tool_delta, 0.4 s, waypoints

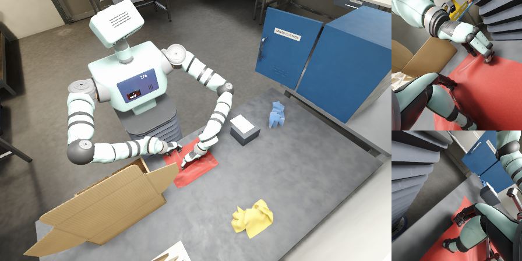R -189 912 552, 0 100 0, 84 0 54, 40, tips 12 14 105, 17 66 106, 3 65 105. L -92 910 481, -2 100 0, 89 2 46, 80, tips 13 7 104, 18 -86 105, 4 -85 105. Base. Camera 925, -6 79 61, 100 7 0

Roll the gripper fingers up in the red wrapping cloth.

R500500502500500499499t500501500i500500500m500500500 L497501500500500500500t499501500i500501500m500500500 B500500500
